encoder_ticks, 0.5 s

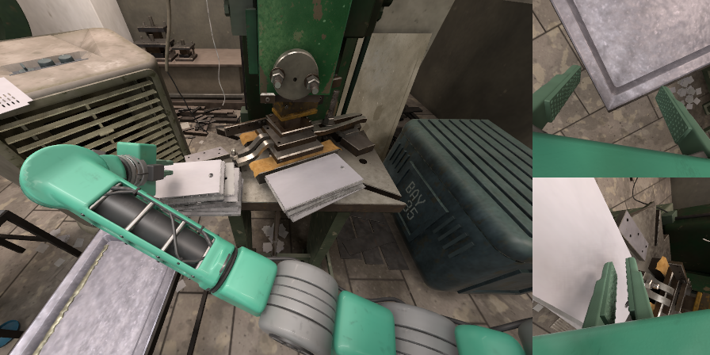R joints -22 43 40 35 89 122 -71, 688 -157 878, 44 -63 -64, 37 -53 76, 14. L joints 13 -26 62 92 132 139 116, 449 321 708, 34 0 -94, 0 -100 0, 104. Torso joints 9. Base. Head -47 47. Camera 254 -59 1231, 46 -50 -73, -73 -68 0
1802,2538,2505,2443,3064,3434,1235,14,2196,1757,2749,3090,3547,3624,3370,104,9,0,0,2048,1510,2583

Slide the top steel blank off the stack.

1800,2524,2494,2449,3069,3423,1259,14,2196,1756,2749,3090,3547,3624,3370,104,9,0,0,2048,1510,2583
